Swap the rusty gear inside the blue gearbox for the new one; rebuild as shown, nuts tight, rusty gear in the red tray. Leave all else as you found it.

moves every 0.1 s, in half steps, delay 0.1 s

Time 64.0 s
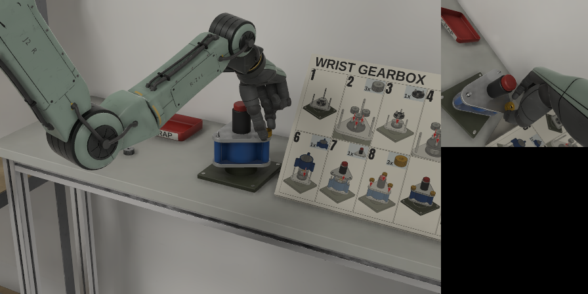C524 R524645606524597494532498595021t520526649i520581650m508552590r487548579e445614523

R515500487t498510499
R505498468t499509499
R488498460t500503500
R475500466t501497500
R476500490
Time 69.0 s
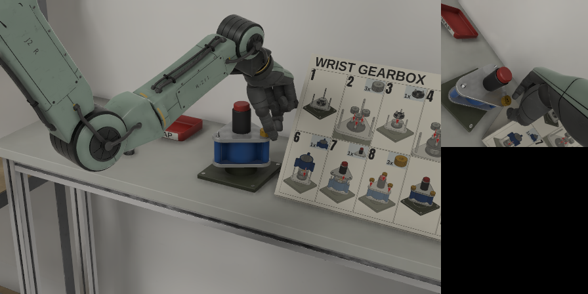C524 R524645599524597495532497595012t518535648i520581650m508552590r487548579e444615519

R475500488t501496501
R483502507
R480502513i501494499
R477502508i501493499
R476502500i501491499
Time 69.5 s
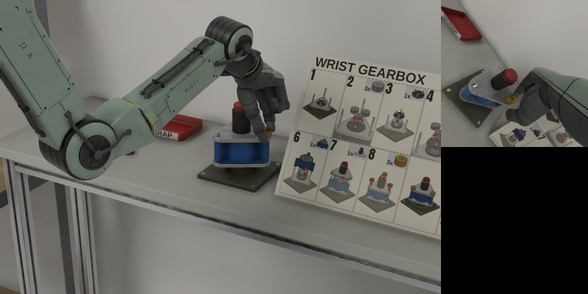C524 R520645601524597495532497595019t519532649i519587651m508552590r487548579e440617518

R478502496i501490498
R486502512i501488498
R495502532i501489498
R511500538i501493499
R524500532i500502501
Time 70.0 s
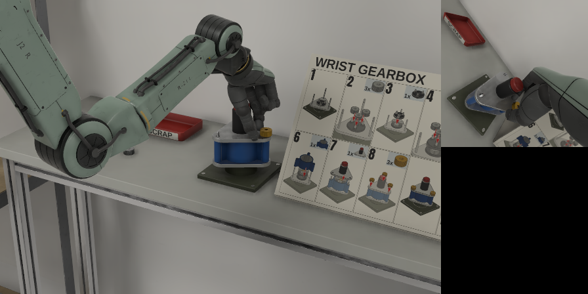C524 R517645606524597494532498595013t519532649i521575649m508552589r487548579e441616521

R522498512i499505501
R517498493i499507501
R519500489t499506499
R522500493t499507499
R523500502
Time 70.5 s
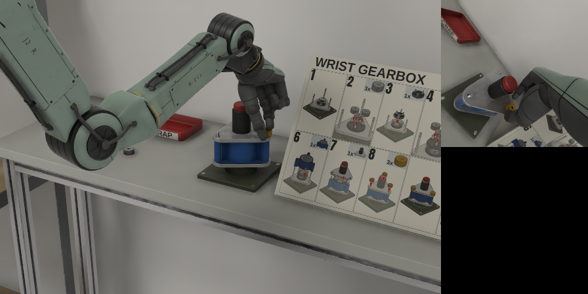C524 R523645605524597494532498595020t519527649i520581650m508552590r487548579e444614522

R519500504t500508498
R513500487
R503498472t503507499
R482496481t502502500
R467496501t501498501i500499500
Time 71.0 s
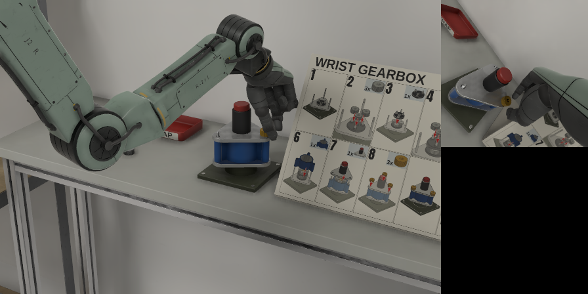C524 R523645602524597495532497595012t520536648i520581650m508552590r487548579e444615520

R475500510t499500501i500496500
R492504506t500504501i501493501
Rt500508500i501490500
Rt500502499i500498499
Rt501506498i501494498m500500498r500500498
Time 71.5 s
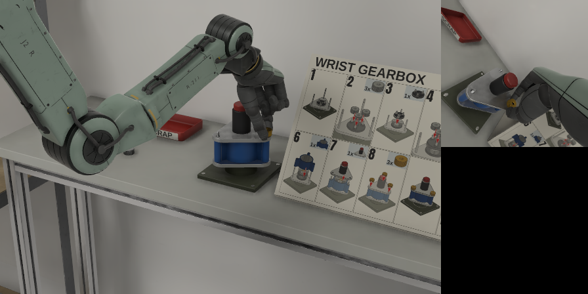C524 R521645603524597495532497595009t520536649i521577651m508552590r487548579e442615520

Rt501511496i502489496m500499496r500500496
R500498500t501513496i502488496
R500496500t501513497i502487496m500500496r500500496
R500492500m500500496r500500497
R500492500m500500496r500500497
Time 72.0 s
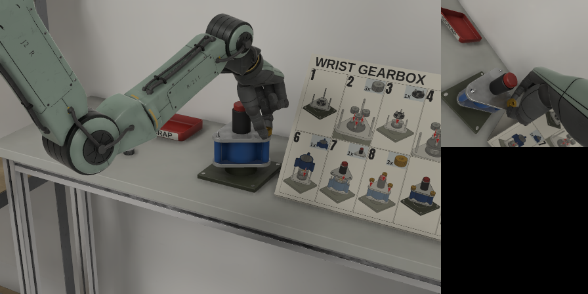C524 R521644603524597495532497595007t520538648i521576650m508552584r487548574e442615520

Rm500500496r500501497
R500498500
Rm500500496r500501497
hold
R500496500i502488497m500501497r500501497
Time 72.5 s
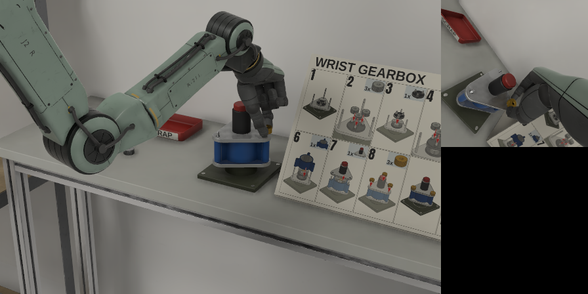C524 R521644603524597495532497595007t520538648i521576650m508552578r487550570e442615521

R500478500t500510497i501490497m500501498
R498456501t500509498i501491498r500501498
R495428503t500508498i501491498m500501499r499501499
R482414510i501492498
R449436527t500507498
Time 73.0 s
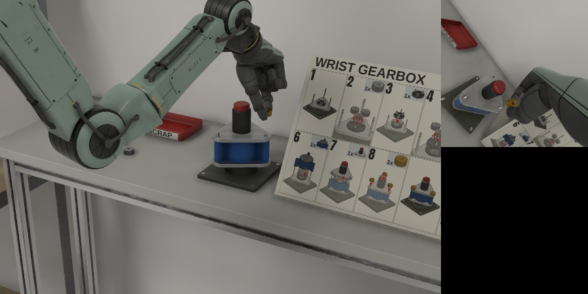C524 R518627605524597495532497595008t520538648i521577650m508554576r486551567e445613524

R418472546
R403504556i501492498
R399522558
R400530555
R402534554
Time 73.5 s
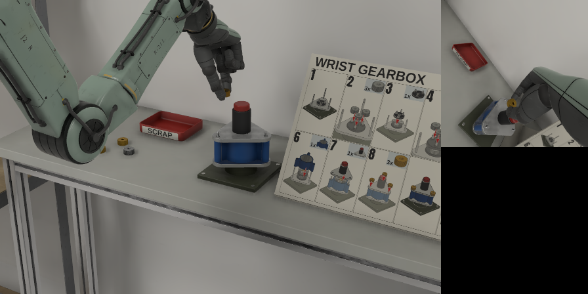C524 R493630619524597494532498595009t519537648i521576650m508554576r486551567e434615528

R402532554i501493498
R402532554
R402532554
R402532554
R403532556
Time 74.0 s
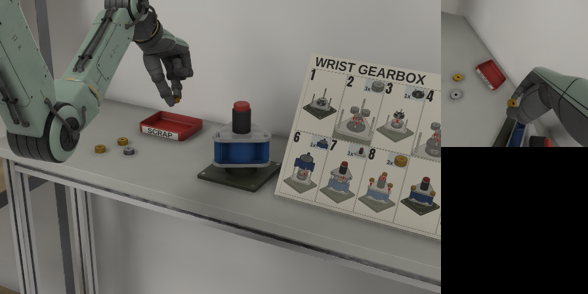C524 R463640636524597494532498595009t520538648i521577650m508554576r486551567e423616531

R404532555501500502500
R403532553
R402532554
R403538553
R410550549
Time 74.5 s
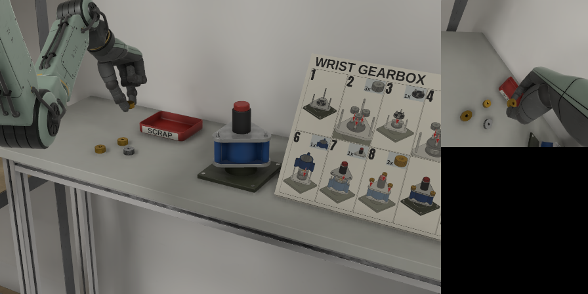C524 R439649649524597494533498594009t520538648i521577650m508554576r486551567e414613539

R426564540
R445574530
R468568517
R489550505
R498526501
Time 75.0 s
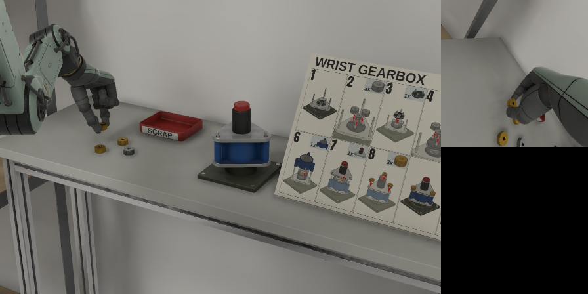C524 R425666657524597494533498594009t520538648i521577650m508554576r486551567e409610544

hold
hold
hold
hold
R503506501
R501514502
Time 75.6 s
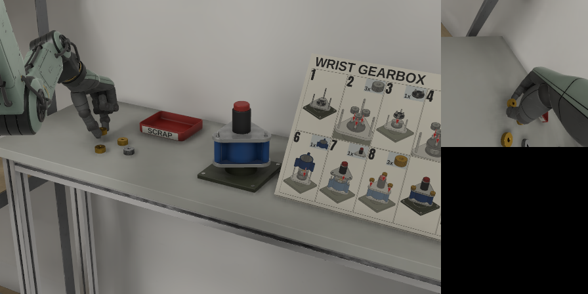C524 R425668657523597494532498595009t520538648i521577650m508554576r486551567e409610544

R500514500
R498508501t500505499i501495499
R500504500t500502500i500498500
Rt501500500i500501500
Rt501499500
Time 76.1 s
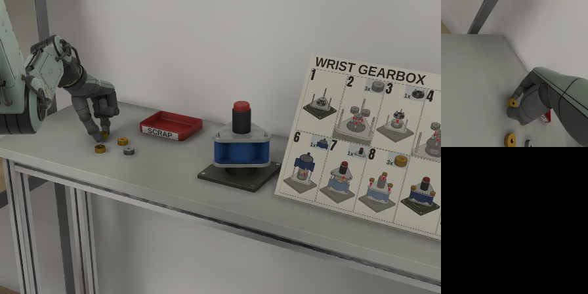C524 R425670657523597495532497595009t519537649i520578650m508554576r486551567e409610544

hold
Rt500498500i500500499
Rt500496500i499502500
R500502500500498500500t500495500i499503500
Rt500495500
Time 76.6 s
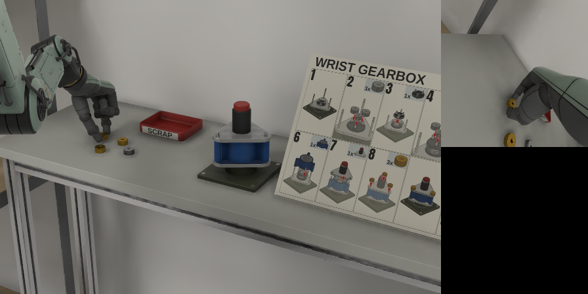C524 R425670657523597495532498595014t519535648i520581650m508554576r486551567e409610544

Ri500500499
Rt501496501i500499500
R502492499
R507468496
R521448488501502502500t500496500i499503500m500499504r500499504
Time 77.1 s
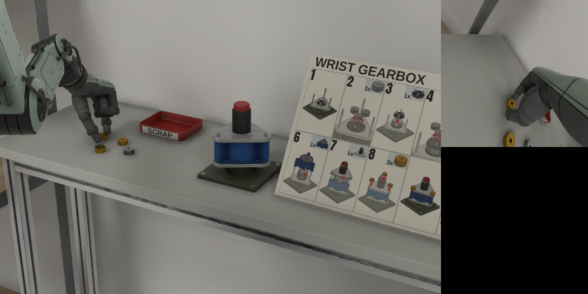C524 R426667657523597495532498595018t520530649i520581650m508554576r486551567e409610543

R553444471501506504500t500494500i500507500m500498508r501497507
R581450455500508507500t500491500i500510500m500498509r501497508
R592456450501510509500t500493500i500508500m499500507r500499507
R595460448500510507500m499501506r500500505
R596460450502510506500r500500504
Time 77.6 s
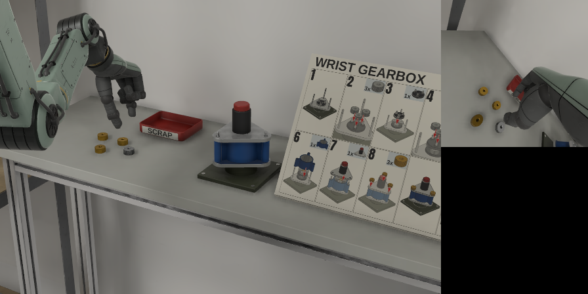C524 R449652644516599495539498592032t520521649i520591650m508552588r486548578e417615535

R593462449502510506500
R593462449500510507500
R595462448502510506500
R595462448502510506500m500500501
R593462449503510508500
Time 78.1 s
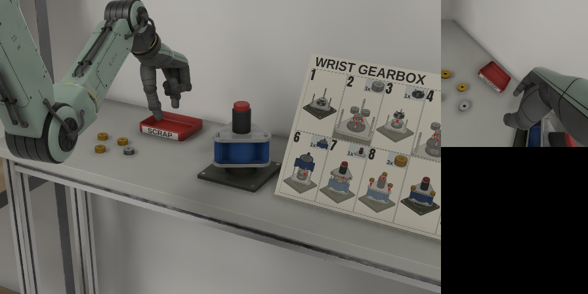C524 R475642629509600497548499588032t520521649i520592650m508552589r487548580e426616529

R593460452503510508500
R593462449502510506500
R595462448502510506500
R589464450502510506500
R579466456502508506500
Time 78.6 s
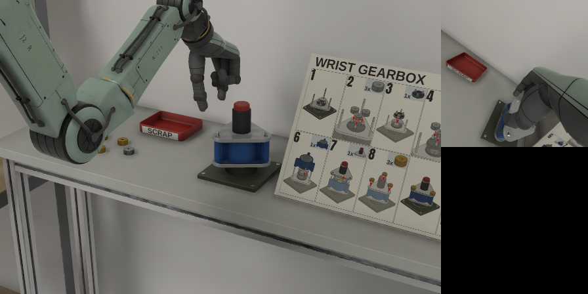C524 R500631615502600499556500583032t520521649i520592650m508552590r487548580e438614528

R565474464501506504500
R546482476501506502500
R527490487
hold
R502498499500500500500
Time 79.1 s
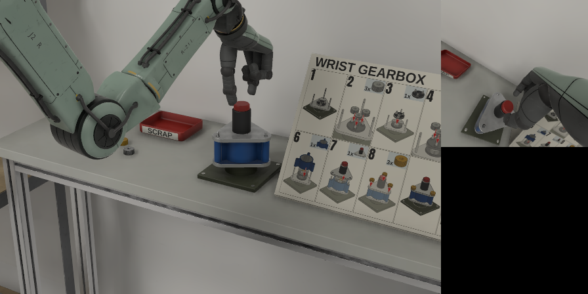C524 R509628610500600500558500581032t520521649i520592650m508552590r487548580e444612528

hold
hold
R498514501
R498528501500502500500
R498532501
R500530500
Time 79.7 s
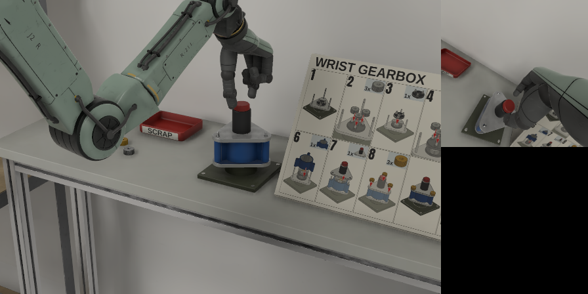C524 R509632611500600500559500581032t520521649i520592650m508552590r487548580e443613526

R499528498
R499524498t500502500i500498500
R500514500t500505500i500495500
Rt500509500i500491500
Rt500511500i500489500
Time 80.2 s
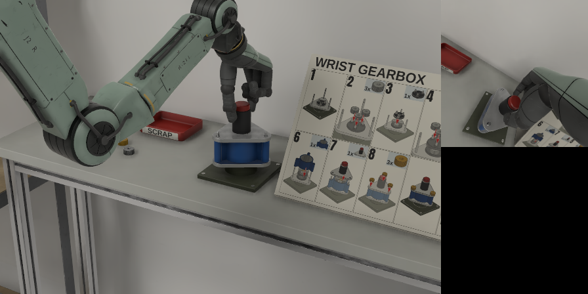C524 R509637611500600500559500581028t520524649i520589650m508552590r487548580e442614525

R500500500t500511500i501489500
Rt500502499i500497499m500500499
Rt501509497i501491497m500500497r500501497
Rt501516495i502484495m500500496r500500496
Rt501517496i502483496m500500496
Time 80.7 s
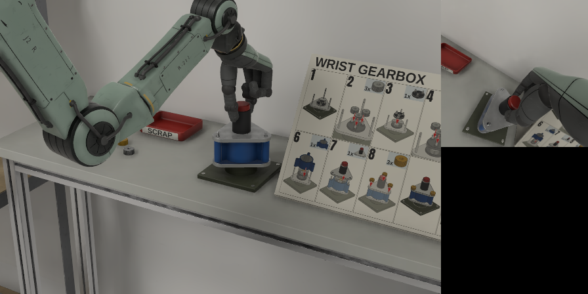C524 R509638611500600500559500581020t520529648i520582650m508552587r487549577e442614525

R500496500t501519496i502482496m500500496r500500497
R500480500m500500496r500500497
R498462501i503482495m500500496r500500497
R487450506m500500496r500501497
R469450511m500500496r500501497
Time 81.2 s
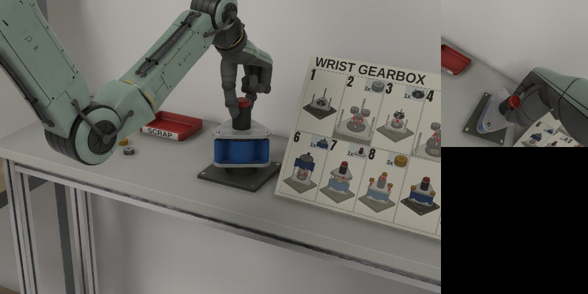C524 R508633611500600500559500581019t519529649i520582650m508553581r487548573e443613526

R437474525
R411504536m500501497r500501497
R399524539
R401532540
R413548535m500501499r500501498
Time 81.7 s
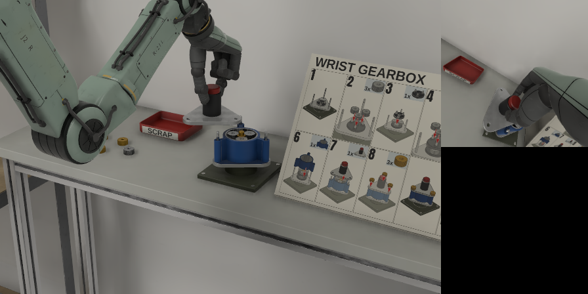C524 R485633621500600500559500581019t519529649i520582650m508554577r487550569e432616527

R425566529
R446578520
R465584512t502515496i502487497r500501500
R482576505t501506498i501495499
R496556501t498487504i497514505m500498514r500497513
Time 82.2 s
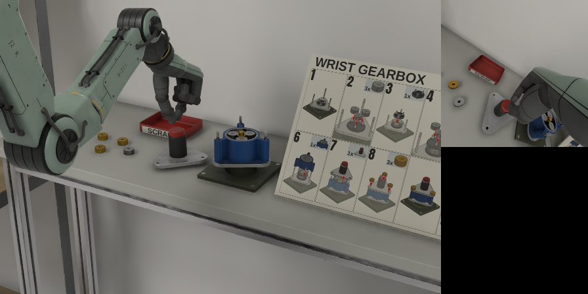C524 R471653626500600500559500581000t521548644i523564646m508554576r486552567e424619523

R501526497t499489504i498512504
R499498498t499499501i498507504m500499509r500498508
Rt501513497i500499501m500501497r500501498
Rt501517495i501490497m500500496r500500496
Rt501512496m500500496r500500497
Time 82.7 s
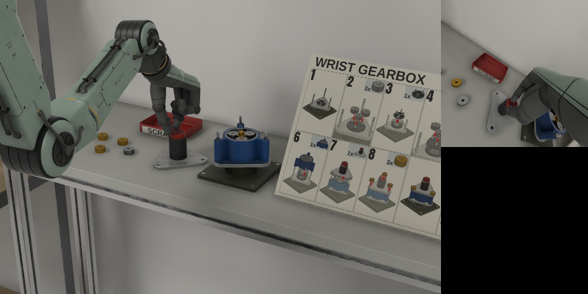C524 R472653627500600501559500581000t520548645i523564647m508553585r487549576e424619523

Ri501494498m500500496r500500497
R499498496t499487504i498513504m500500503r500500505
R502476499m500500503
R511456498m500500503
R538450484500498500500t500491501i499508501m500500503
